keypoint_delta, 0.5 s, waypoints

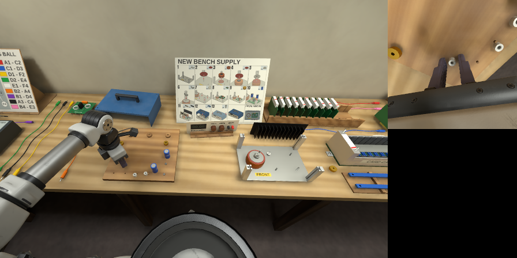R -283 582 349, 0 100 0, 67 0 -74, 23. Base. Head 0 48. Camera 610, 0 74 67, 100 0 0

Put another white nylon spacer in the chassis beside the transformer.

R500500500516500483485500517 B500500500
